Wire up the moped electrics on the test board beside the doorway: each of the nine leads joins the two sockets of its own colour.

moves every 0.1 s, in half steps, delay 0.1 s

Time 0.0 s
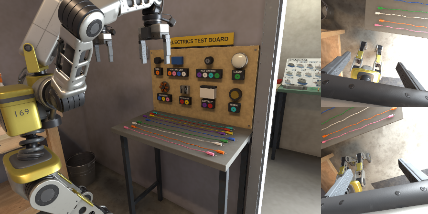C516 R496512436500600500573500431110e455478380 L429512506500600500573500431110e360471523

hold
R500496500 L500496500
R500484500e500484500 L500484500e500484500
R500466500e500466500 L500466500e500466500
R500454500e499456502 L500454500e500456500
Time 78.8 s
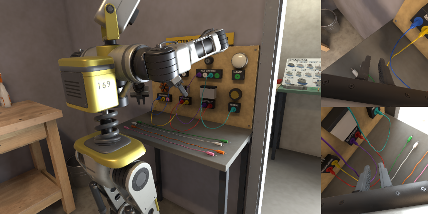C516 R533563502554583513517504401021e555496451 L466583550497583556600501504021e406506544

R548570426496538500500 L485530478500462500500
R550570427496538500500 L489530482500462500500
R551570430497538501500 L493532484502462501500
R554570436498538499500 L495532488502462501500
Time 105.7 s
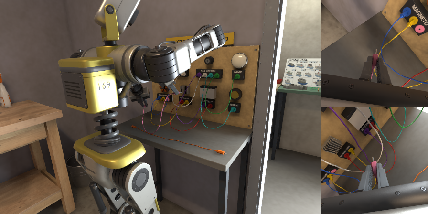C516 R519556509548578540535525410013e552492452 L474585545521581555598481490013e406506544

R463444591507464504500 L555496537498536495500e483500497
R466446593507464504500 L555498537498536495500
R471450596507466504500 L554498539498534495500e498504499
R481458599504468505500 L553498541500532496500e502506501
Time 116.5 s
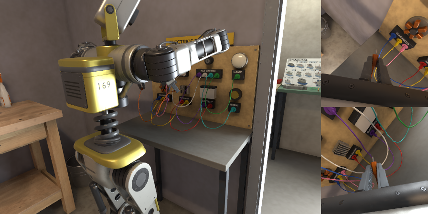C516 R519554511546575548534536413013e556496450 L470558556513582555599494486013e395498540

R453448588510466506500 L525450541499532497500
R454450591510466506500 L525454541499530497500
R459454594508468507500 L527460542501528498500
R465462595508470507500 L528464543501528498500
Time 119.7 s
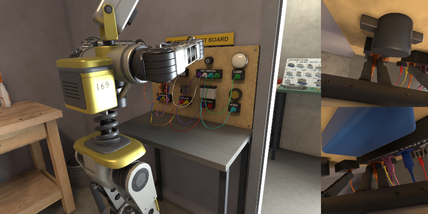C516 R512540570502572569568549446013e536503466 L492540585539583539579492439013e403494541

R499500497 L497498496
hold
R501498498
hold
R501498498500502500510 L499498497500500500510
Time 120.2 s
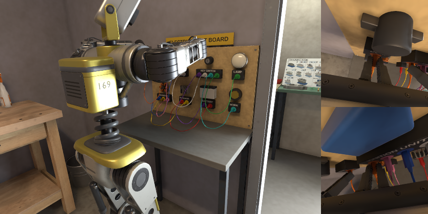C516 R512540570503571570568550447013e539502465 L492540585540582541578492439013e401494541

R501498498500500500508 L499498497500500500508
R499498497500500500500
hold
R499500497 L497500498
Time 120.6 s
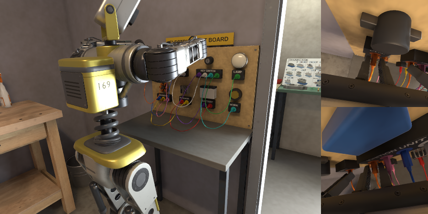C516 R511540569503571570568550447021e539502464 L491540585540582541578492439021e400494541

R495496481499500497500 L487496486500498500500
R489494462497502494500 L477490471502496501500
R488492440492504489500 L465488455503496502500
R487492424487504486500 L455492445503494504500
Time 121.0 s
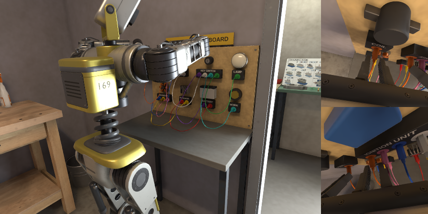C516 R510539564506572569569547445021e541500463 L488538580539582542580493440021e397493540

R488494406483506481500 L450494438503492504500
R487496392480508478500 L448494432503492504500e453498481
R487496387479508477500 L446494429503492504500e454498479
R489494388477508476524 L446496429502492505524
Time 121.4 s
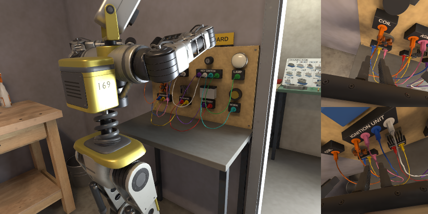C516 R507538543520578559572530437021e545492458 L477537566535582546583496444021e387494537

R491496397478508478500 L448496434502492505500
R493496409479510479500 L454498440500494504500
R494496425480508482500 L460498448500496504500
R493496443483506486500 L468498459501496503500
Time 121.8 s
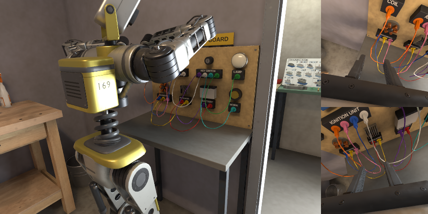C516 R505536522536581546571508430045e544483455 L466536552530582549586499448045e379495533

R495498468490504492500 L482500479
hold
hold
hold
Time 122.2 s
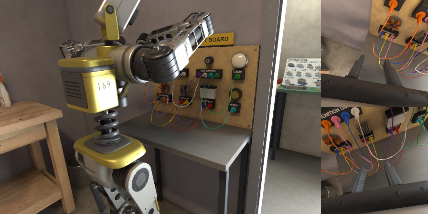C516 R505536516541582540570501428045e542480455 L463536548529582550586500450045e376497531

hold
hold
R500502500
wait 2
R497500501
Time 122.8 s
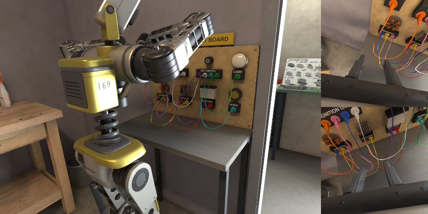C516 R505536516541582540570501428045e542481455 L463536549529582549586500450045e376496531

hold
R500500500
hold
hold
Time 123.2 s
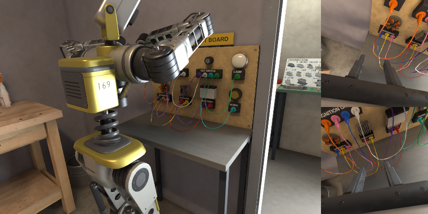C516 R504536516541582540570501428045e542481455 L463536549529582549586500450045e376496531

hold
hold
hold
hold
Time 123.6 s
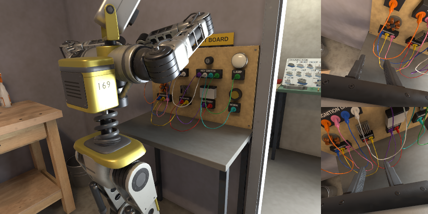C516 R504536516541582540570501428045e542481455 L463536549529582549586500450045e376496531

hold
hold
hold
hold
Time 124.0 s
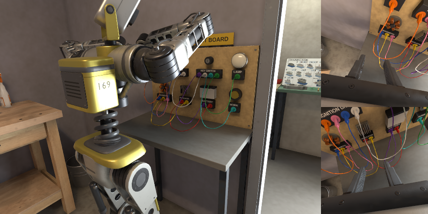C516 R504536516541582540570501428045e542481455 L463536549529582549586500450045e376496531

done
